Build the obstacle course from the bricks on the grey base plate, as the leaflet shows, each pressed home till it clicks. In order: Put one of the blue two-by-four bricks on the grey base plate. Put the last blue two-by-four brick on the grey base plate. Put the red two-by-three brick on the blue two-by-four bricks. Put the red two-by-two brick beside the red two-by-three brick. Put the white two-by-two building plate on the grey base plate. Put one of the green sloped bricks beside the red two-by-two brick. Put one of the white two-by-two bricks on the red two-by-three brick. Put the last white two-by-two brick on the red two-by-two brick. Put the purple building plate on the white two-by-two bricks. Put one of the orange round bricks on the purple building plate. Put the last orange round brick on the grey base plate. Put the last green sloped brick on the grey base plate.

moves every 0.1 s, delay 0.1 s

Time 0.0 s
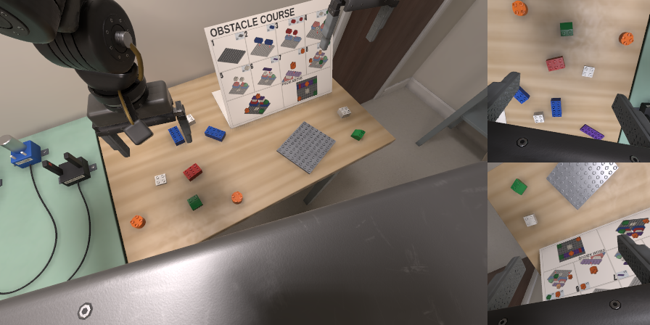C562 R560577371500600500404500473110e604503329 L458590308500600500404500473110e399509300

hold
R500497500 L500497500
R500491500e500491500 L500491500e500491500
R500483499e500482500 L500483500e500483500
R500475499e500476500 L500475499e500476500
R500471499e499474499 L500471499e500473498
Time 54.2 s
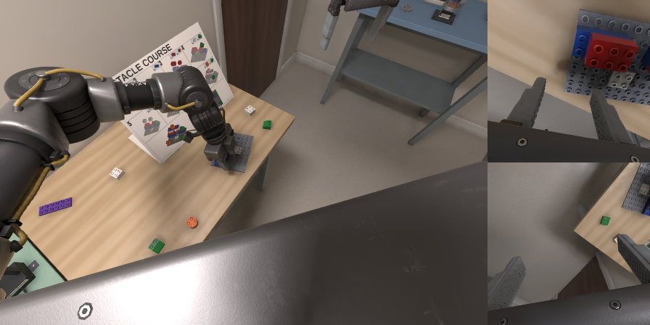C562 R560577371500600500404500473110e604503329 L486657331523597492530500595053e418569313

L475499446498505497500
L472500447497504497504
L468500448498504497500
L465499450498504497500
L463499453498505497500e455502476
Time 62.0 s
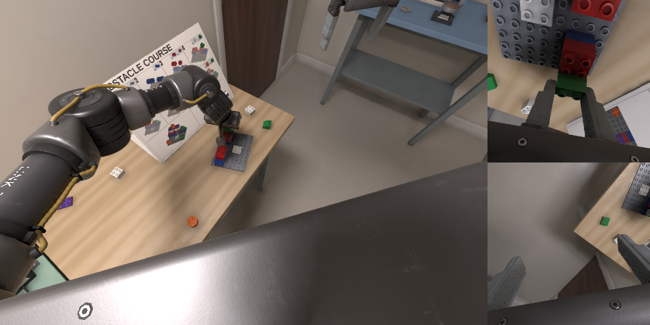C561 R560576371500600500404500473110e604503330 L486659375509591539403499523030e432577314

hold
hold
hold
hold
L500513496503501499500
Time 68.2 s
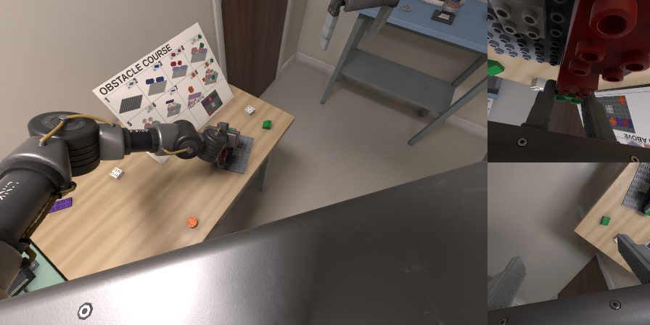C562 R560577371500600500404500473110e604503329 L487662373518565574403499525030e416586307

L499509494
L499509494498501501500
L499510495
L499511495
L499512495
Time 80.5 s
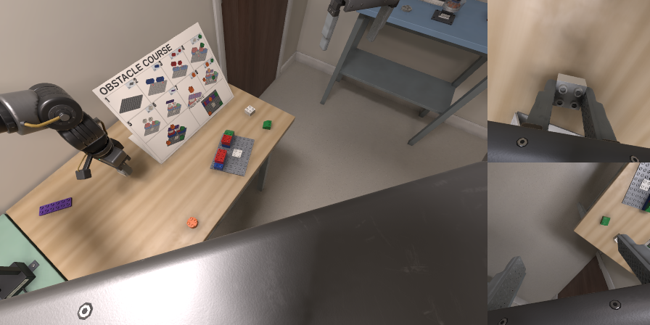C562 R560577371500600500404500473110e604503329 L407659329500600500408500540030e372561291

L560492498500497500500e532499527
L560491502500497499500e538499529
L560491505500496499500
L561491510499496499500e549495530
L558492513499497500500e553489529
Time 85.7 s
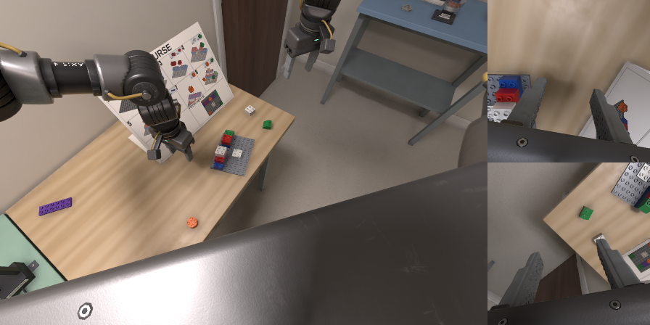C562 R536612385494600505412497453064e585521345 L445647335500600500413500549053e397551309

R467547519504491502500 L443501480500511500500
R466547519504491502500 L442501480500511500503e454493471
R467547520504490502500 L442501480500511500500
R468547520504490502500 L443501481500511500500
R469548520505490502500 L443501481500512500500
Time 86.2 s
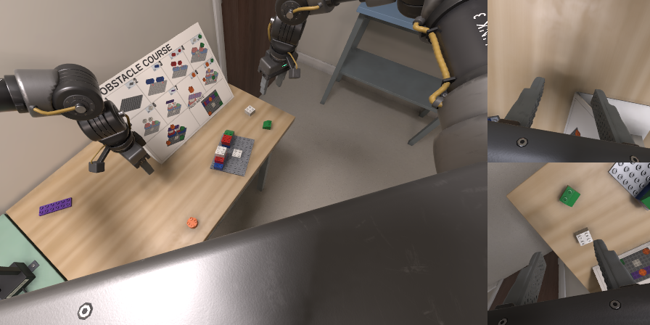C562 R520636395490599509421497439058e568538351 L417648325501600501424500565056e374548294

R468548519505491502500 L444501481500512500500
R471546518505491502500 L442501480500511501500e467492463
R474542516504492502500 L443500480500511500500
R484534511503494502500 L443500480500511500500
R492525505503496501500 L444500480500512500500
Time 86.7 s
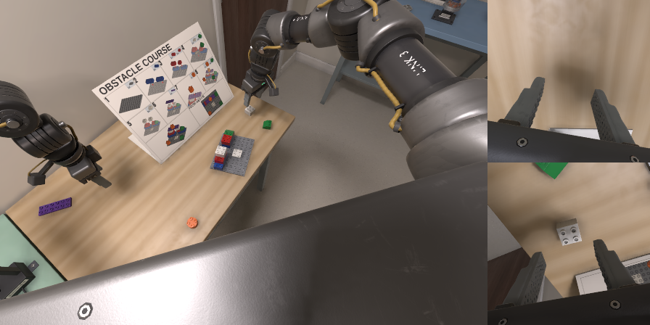C562 R507657402486598513430499428058e551557351 L388648315501600501438500579056e357546274

R499513502 L444501480500512501500e477504460
Re502509499 L444500481500512501500e480505461
L444501481500511500500e485504465
L444502481500511500500e488500469
L447504482500511501500
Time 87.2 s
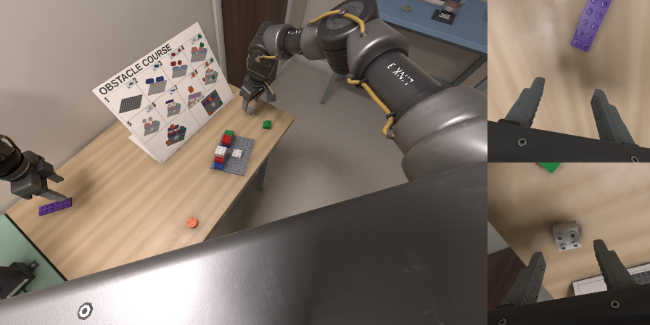C562 R506661403485598514432500427058e551561351 L360649306501600500455500590056e347547255

L453507484500510501500
L469511489500507500500e495511488
L484514494500504500500
L495511498
R500501500 L499504500500501501500
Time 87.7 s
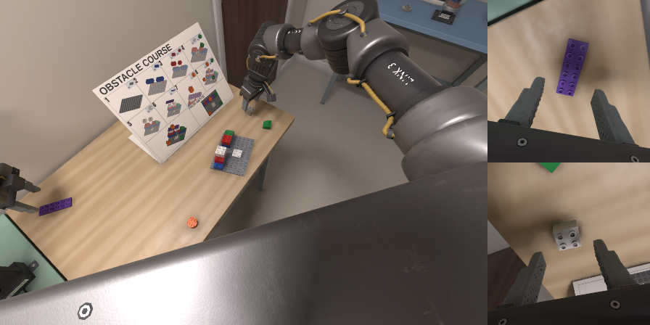C562 R507661403485598514432500427058e551561351 L346654301501600500466500594056e346551250

hold
hold
L500500500
R500504499
R501511499
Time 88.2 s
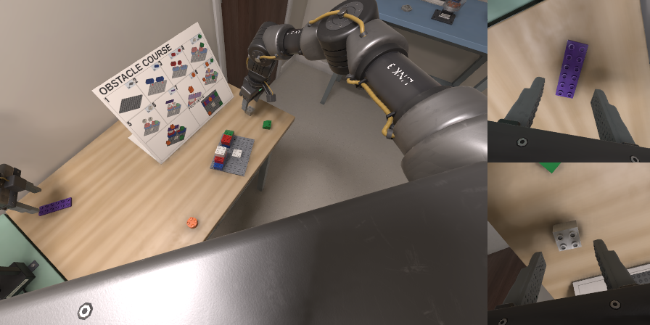C562 R506662403485598514432500427058e551562351 L346654301500600500466500594056e345551250

R501517499
R501518500500501501500
R500515499
R501510500
R500505500
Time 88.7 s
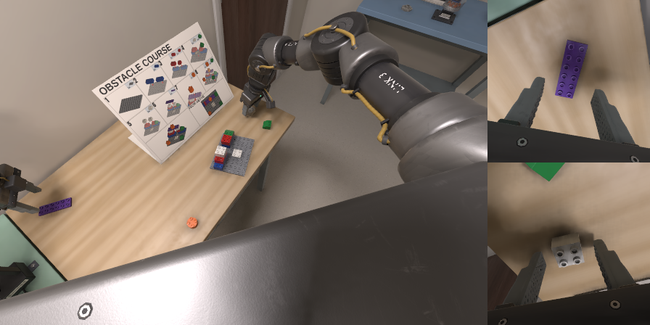C562 R507669403484598514431500428058e549568349 L346654301500600500466500594056e345551250

hold
hold
R501500500500500500460
R501500500500500500460
R501500500500500500460
R500500500500500500460
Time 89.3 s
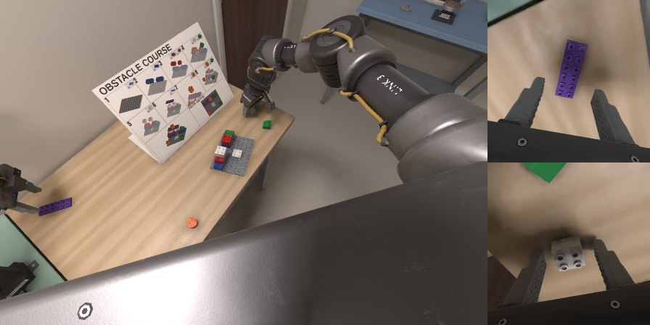C562 R507669403485598514431500428035e549569349 L346654301500600500466500594056e345551250

R500500500500500500460
R500500500500500500469
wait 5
R500489499500498500500
R498479496500495500500
R492472485500492500500e512471507
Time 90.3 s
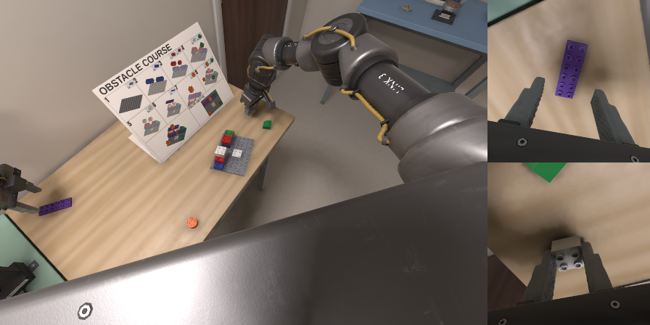C562 R507666402484598514433500426030e551565350 L346654301500600500466500594056e346551250

R484475471499489499500
R479477461499486499500
R476480456499485500500
R475483454499485500500
R475485454499486500500
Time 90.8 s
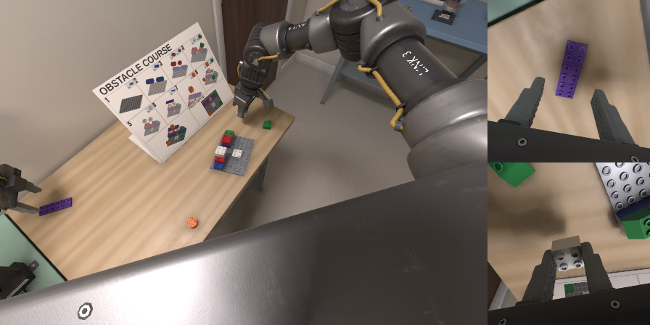C562 R497655384482598510451500413030e555553352 L346654301500600500466500594056e346551250

R475487454500486500500e492485500
R476490455500486500500e489488500
R478498461500486500500e486495499
R482507467499488500500e486503499
R490514481500493501500
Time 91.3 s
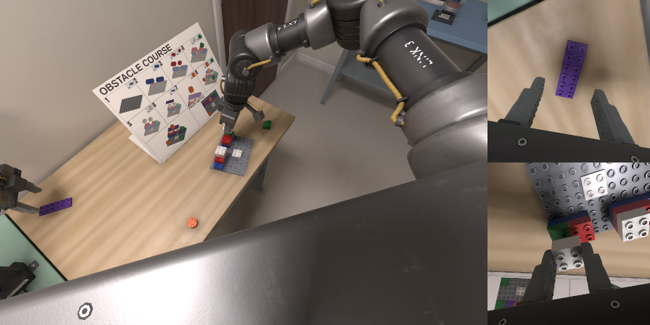C562 R485652364481598506473500404030e549549352 L346654301500600500466500594056e346551250

R496516493
R500511500
hold
R501500500500500500500
hold
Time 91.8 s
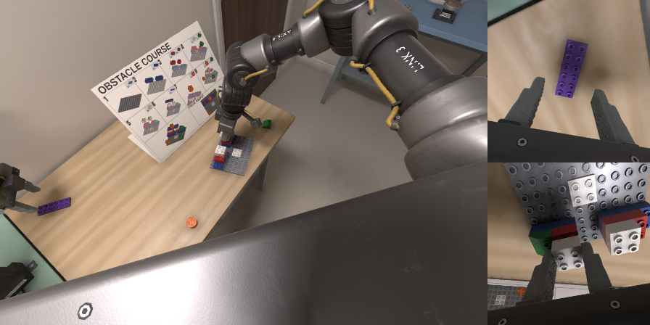C562 R484655362480598505475500403030e548552351 L346653301500600500466500594056e345550249

hold
R501500500
R503501500
hold
R501501500
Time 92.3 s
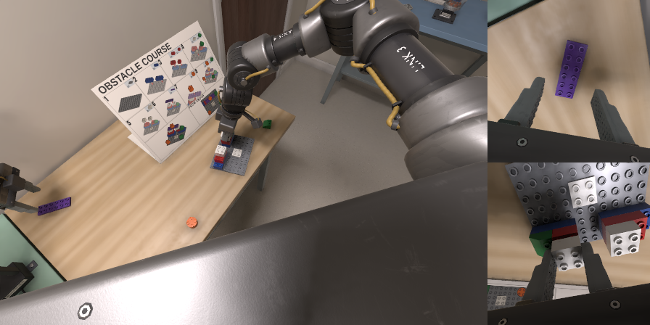C562 R485656362480598505475500403030e549552351 L346653301500600500466500594056e345550250

R499502500
R499503500
hold
R500501500
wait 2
R500503500
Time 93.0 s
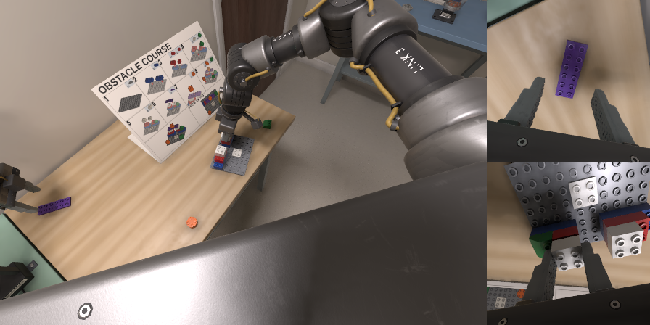C562 R485657362480598505475500403030e549552351 L346653301500600500466500594056e345550250

R500504500
R500506500499500499500
R500508500
R500509500
R500508500
R500509500
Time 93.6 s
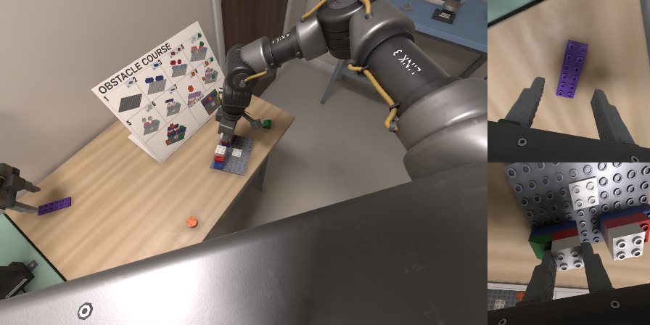C562 R484657362480598505475500403030e548553352 L346653301500600500466500594056e345550250

hold
hold
R500504500
R500500500500500500516
R500499500
hold
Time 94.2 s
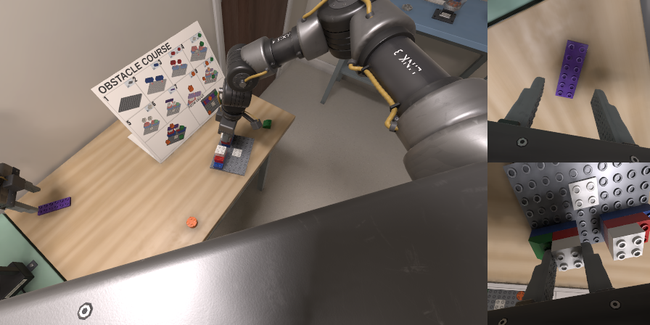C562 R485657362480598505475500403043e548553351 L346653301500600500466500594056e345550249

hold
R501497499 L501501499
R501487500 L500507500
R503477502500500500505 L500515501
R517473510499500497500e510476501 L500522501
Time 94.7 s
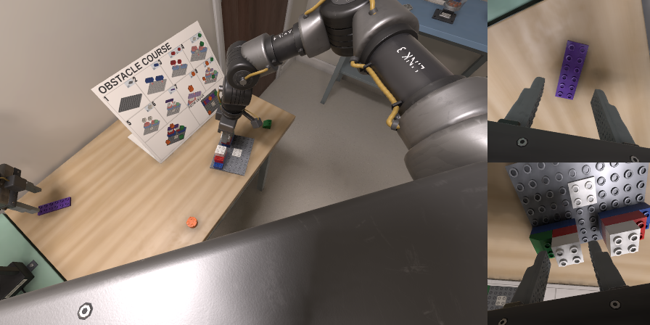C562 R485653362480598505475500403051e550550351 L346656301500600500466500594056e346552250

R533477518499499495505e516474501 L501524500
R546485526499499493500 L500520500
R551494529498498493500 L501514500
R553499530498498493500 L501507501500500501500
R553502530498498493500e523503501
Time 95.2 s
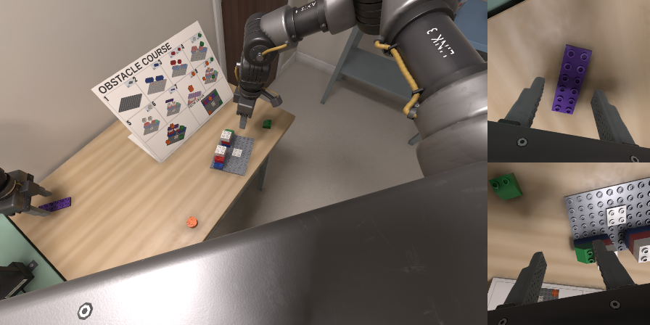C562 R506646374490600502477500403056e560542352 L346665301500600500466500594056e347556253

R548505527499499493500e519508501
R543508524499499494500e515514500
R529513516499499495500e506515501
R514514508e498514500
R504511502500500498500 Le500499500
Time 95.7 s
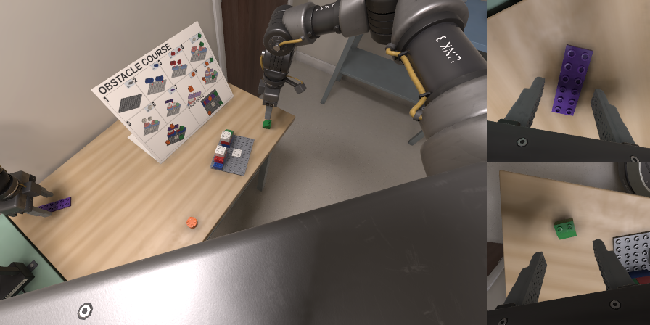C562 R524651384499600500479500402056e565548352 L346665301500600500466500594056e347557254

hold
hold
hold
hold
L500505501
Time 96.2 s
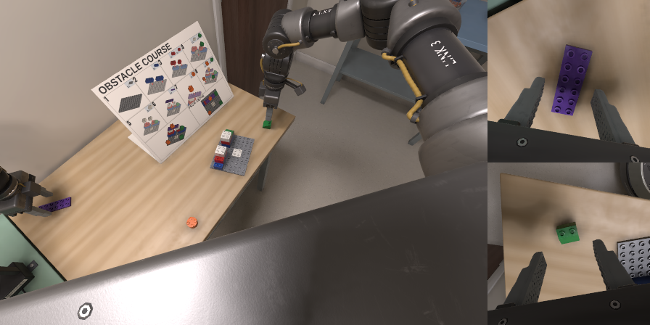C562 R524652384500600500479500402056e565549352 L346665301500600500466500594056e347556254

L500510501
L500512501
L500511501
L501507501
L501504500
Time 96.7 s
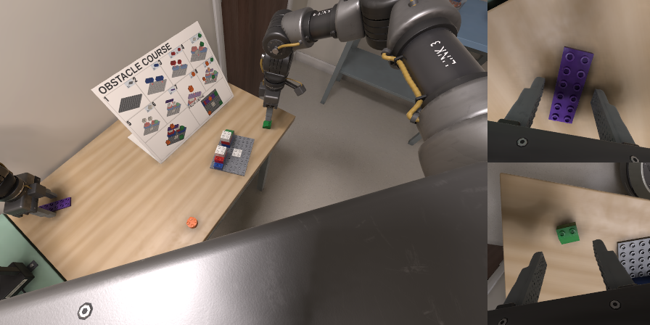C562 R524652384500600500479500402056e565549352 L346670302500600500466500594056e348559256

L500502500
hold
hold
hold
L500500499500500500460
L500500499500500500460
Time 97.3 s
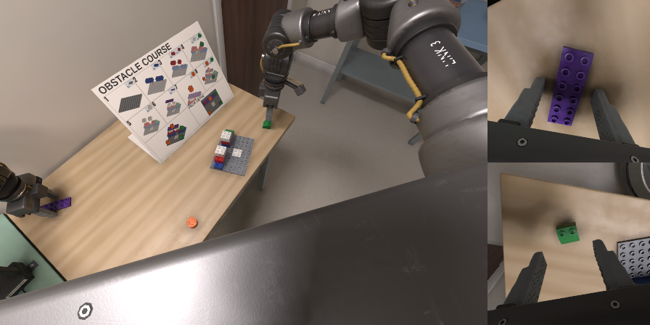C562 R524652384500600500479500402056e565549352 L346670302500600500466500594056e348560256

L500500499500500500460
L500500500500500500460
L500500500500500500469
hold
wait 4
L502488501500498500500
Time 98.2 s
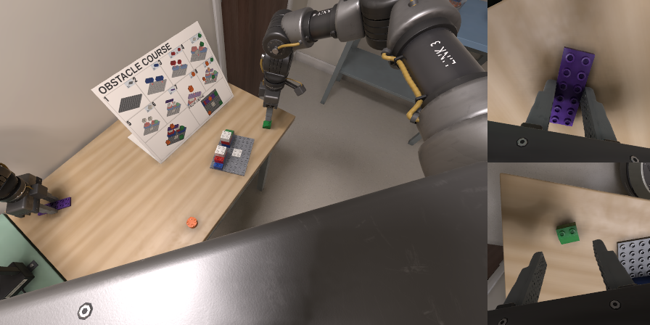C562 R524652384500600500479500402056e565549352 L346670302500600500466500594030e348560256

L507477502500497500500
L522474508500494500500
L538479514500492499500
L549484520500490500500
L552488521500490500500e510496525
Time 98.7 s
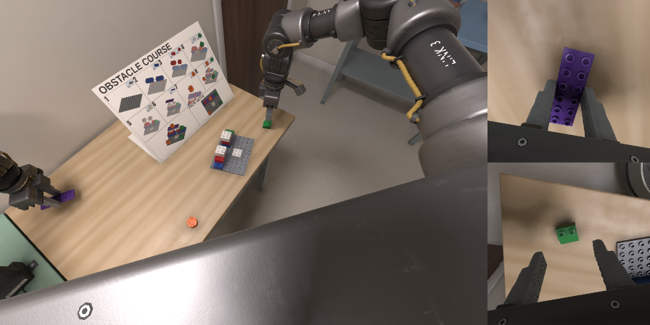C562 R524652384500600500479500402056e565549352 L359660307500600501456499590030e348556258

L554492520499490500500e514498531
L554493520499489499500e516499532
L554493520500489499500e519501535
Re499498500 L554493521500489500500
L553492521500490500500
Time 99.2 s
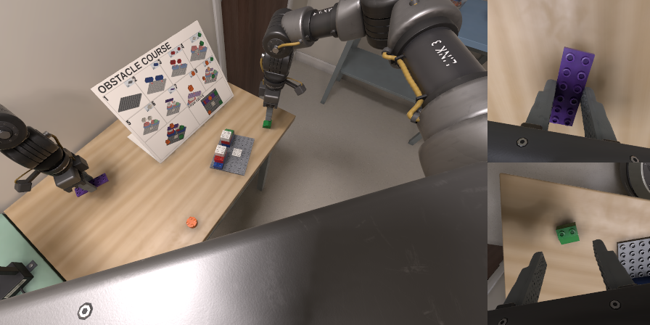C562 R524651384500600500479500402056e565548352 L386656317500600500440500580030e357554274

L554493521500490500500
L555493520500490500500
L555493520500489500500
R500500500 L554493520500489499500
L553493520500490499500
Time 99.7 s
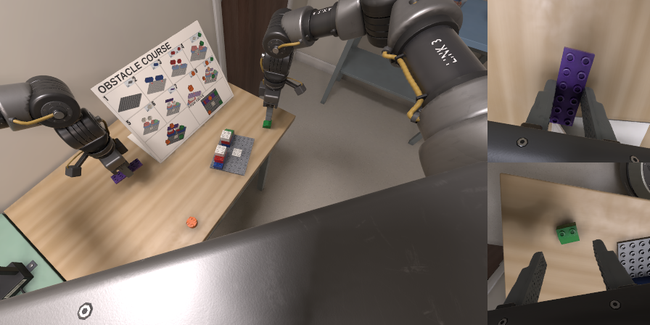C562 R524651384500600500479500402056e565548352 L415652328500600500425500566030e372556291

L554492521500490500500e541500533
L553493520500490500500e544498532
L555493521500489500500e545497529
L554493520500489500500e549491528
L554492521501489500500e551490526
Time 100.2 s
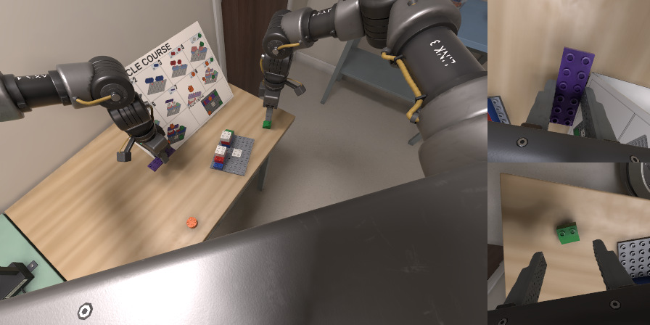C562 R524652384500600500479500402056e565548352 L439649337500600500415500553030e394555307

L553492521501490500500e551493522
L554494520500490500500e555492519
L553493520500490500500e556492516
L554493521501490500500e557495512
L553497520501490500500
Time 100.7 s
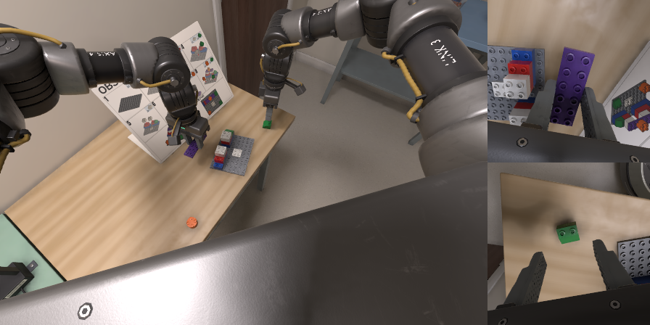C562 R524652384500600500479500402056e565549352 L469646349500600500406500535030e421552316

L548503518501490500500
L541510515500491499500
L525516509500494500500
L509517504
L500513500
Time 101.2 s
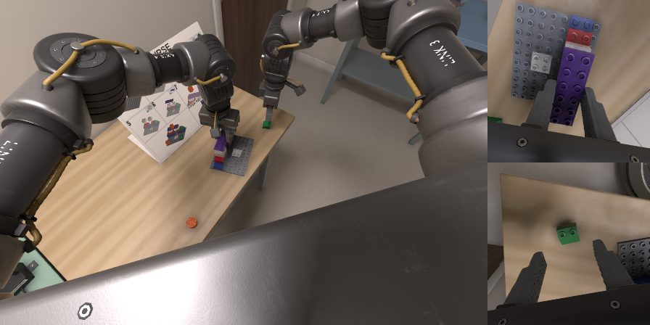C562 R524652384500600500479500402056e564549352 L483651354500600500403500525030e442558316

hold
hold
hold
hold
L499501500
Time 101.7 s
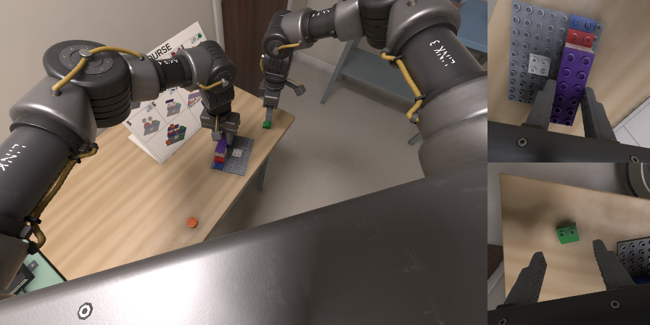C562 R524652384500600500479500402056e565549352 L483653354500600500403500525030e442559316

L498502499500499500500
L498503500
L500503500
L501502501
hold
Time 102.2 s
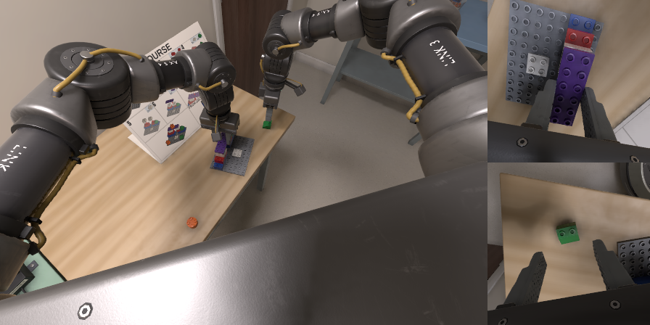C562 R524652384500600500479500402056e565549352 L482654354500600500403500524030e442560316

L500501500
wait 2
L500503500
L500505500
L500507500
L500509500
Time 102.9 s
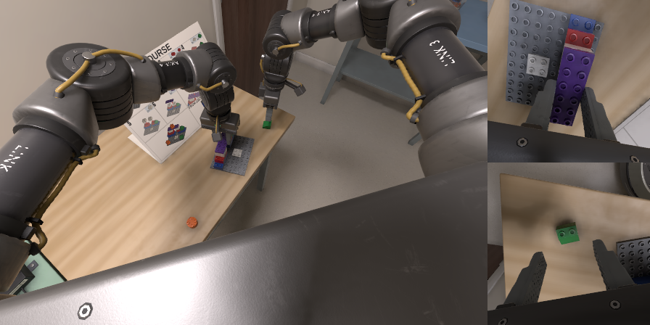C562 R524652384500600500479500402056e565549352 L482654355500600500403500524030e442561316

L500511500499500500500
L500513500
L500513500
L500514500
hold
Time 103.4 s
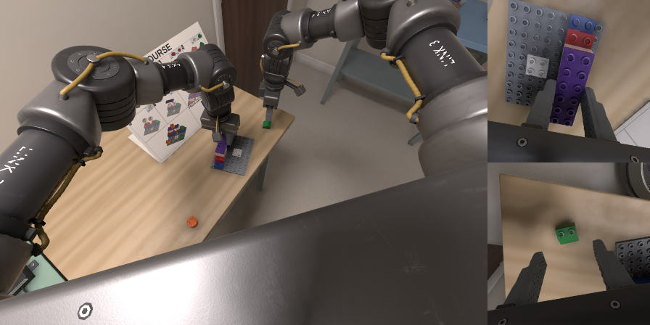C561 R524652385500600501479500402056e565549353 L482655355500600500403500524030e443561317

hold
L500507500
L500500500500500499515
L500499500
hold
